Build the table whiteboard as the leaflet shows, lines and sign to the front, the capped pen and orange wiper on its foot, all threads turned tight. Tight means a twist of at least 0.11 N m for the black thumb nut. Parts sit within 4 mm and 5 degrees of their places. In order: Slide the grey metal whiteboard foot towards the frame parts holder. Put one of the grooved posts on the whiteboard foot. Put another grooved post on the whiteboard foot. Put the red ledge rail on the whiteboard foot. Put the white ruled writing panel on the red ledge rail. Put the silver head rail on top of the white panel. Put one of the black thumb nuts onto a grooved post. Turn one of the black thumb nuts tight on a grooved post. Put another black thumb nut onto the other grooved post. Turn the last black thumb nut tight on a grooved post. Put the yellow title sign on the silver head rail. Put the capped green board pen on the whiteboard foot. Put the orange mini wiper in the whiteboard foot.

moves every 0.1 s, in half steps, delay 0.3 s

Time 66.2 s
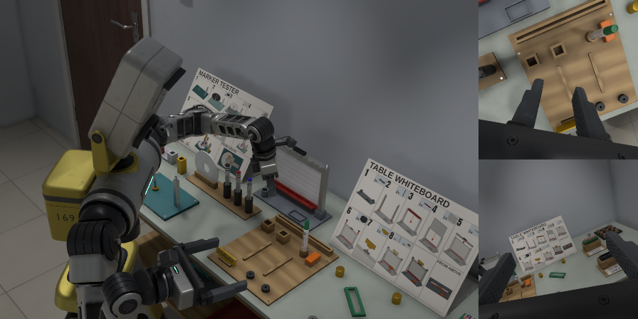C533 R500702473588507547546509412110e435769448 L528776623518598503518500402036e471742672

L471574431495466510500e518552458
L473574430495466510500e520542460
L473570427494468509500
L473566423494468509500
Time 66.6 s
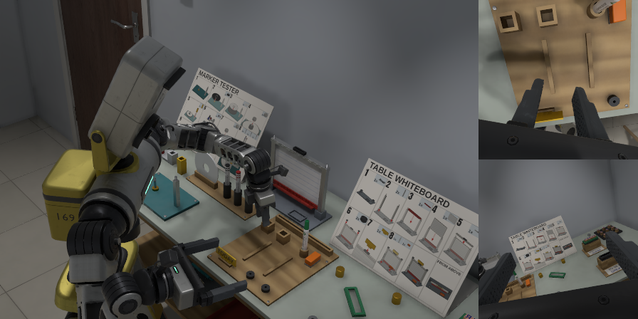C533 R500702473588507547546509412110e435769448 L521792608509599504542500409036e476753663

L475554426495470508500
L480538437494476506500
L485520457496484505500e507514474
L493508481
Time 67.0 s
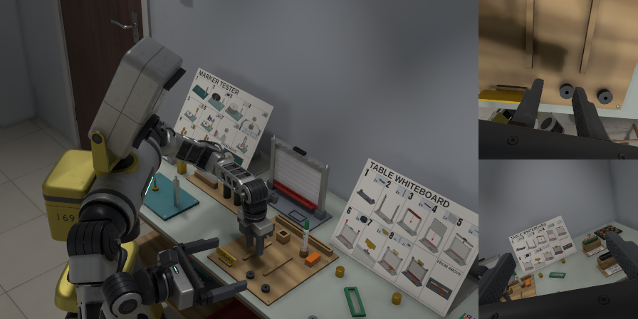C533 R500702473588507547546509412110e435769448 L515806591502600502562500421036e479763652

hold
hold
hold
L502518503499500498500
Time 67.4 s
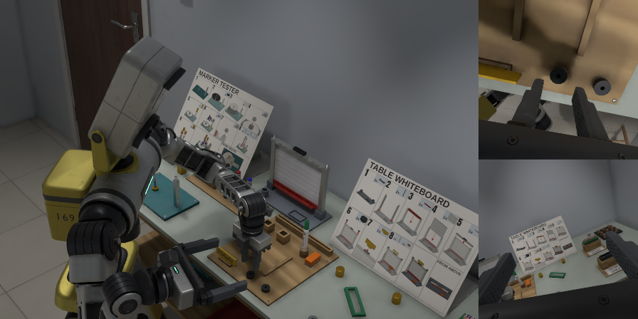C533 R500702473588507547546509412110e435769448 L514809586500600500567500426036e480765648

L502538503
L502546503
L501542502
L500536500
L500526500
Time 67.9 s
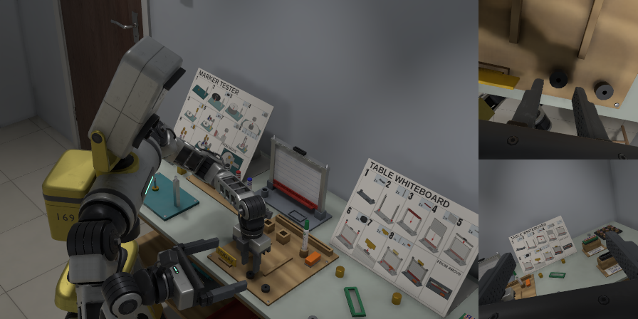C533 R500702473588507547546509412110e435769448 L514814586500600500567500426036e478767649

L500514500
hold
hold
L500500500500500500486
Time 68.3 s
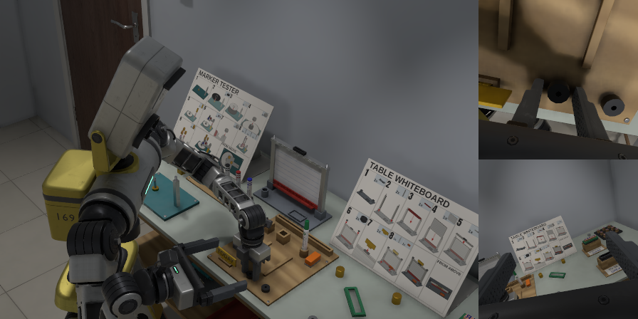C533 R500702473588507547546509412110e435769448 L514821587500600500567500426036e476768648

hold
hold
L500500500500500500495
L500498500
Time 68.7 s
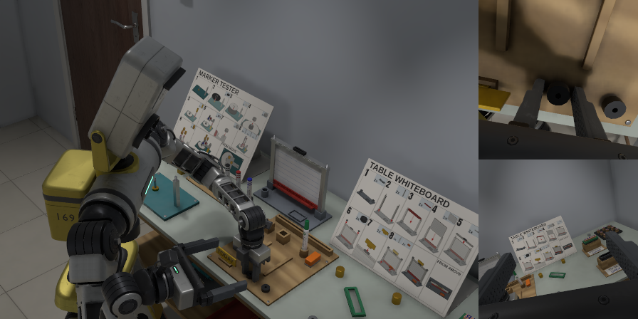C533 R500702473588507547546509412110e435769448 L514821586500600500567500426025e476768648

L500480500500496500500
L499460503500490500500
L500442512500480500500
L499430522500470500500
L501424532500464500500e512466530
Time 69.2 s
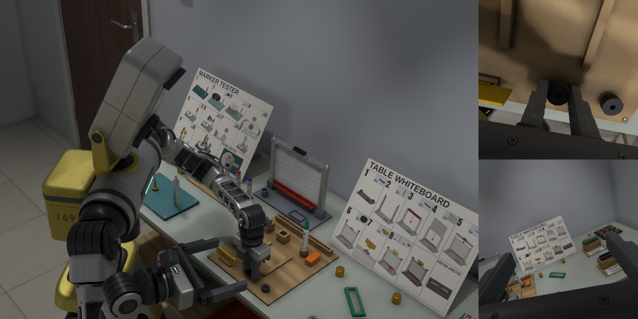C533 R500702473588507547546509412110e435769448 L514817587500600500570499428025e477767649

L502426541500462500500e518446543
L503428550501462502500e517430553
L503432554501462502500e507432552
L504436559501462502500e492444547
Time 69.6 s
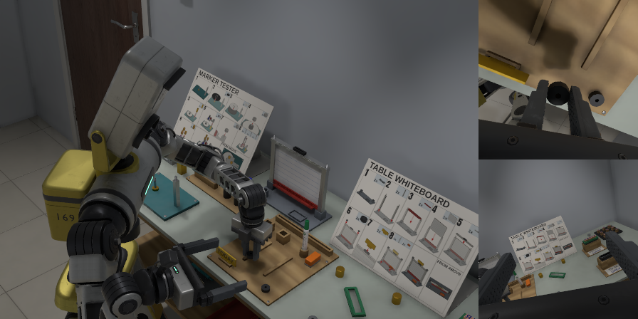C533 R500702473588507547546510412110e435769448 L514801593501600500586499448025e479760655

L506438562500462500500
L509442567500464500500
L510446572500464500500
L512450575500462500500
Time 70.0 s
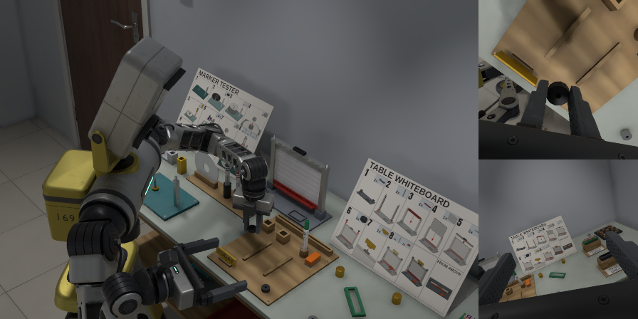C533 R500702473588507547546509412110e435769448 L515787606501600500597499475025e478747666

L513454574501462502500
L515458578501464502500
L517460579500464500500
L518464581500462500500
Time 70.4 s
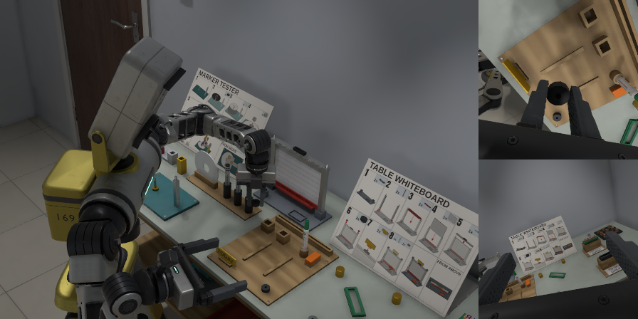C533 R500702473588507547546509412110e435769448 L517777620501600500600499499025e473739673

L519468583500462500500
L521474583500462500500
L522478585500462500500
L521480586502464499500
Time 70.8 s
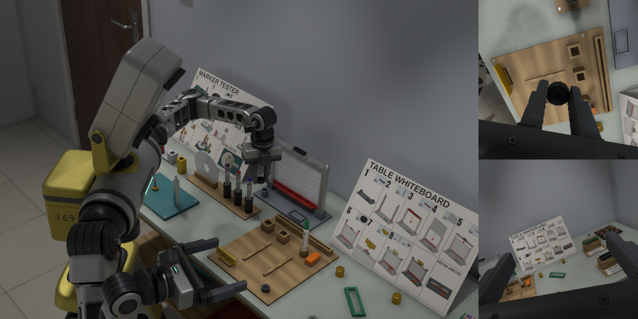C533 R500702473588507547546509412110e435769448 L521769637500600500596500527025e465729679

L521484586502464499500
L522488585500462500500
L523490587500462500500
L523492587503464501500
